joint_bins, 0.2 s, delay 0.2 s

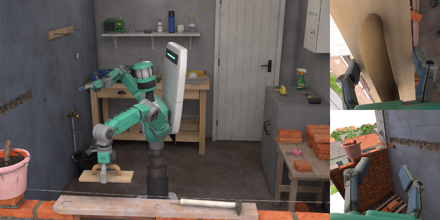R joints 145 57 66 133 -146 -32 114, 474 -129 1273, 79 61 0, 58 -74 -34, 56. L joints 156 45 -25 52 -25 -84 -60, 391 800 1074, 0 0 -100, -30 -95 0, 88. Torso joints 236. Base. Camera 442 2348 1881, -20 -93 -30, -98 21 -1

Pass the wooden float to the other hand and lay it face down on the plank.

128 128 128 128 128 128 128 123 129 128 128 129 128 128 128 172 128 129 143 128
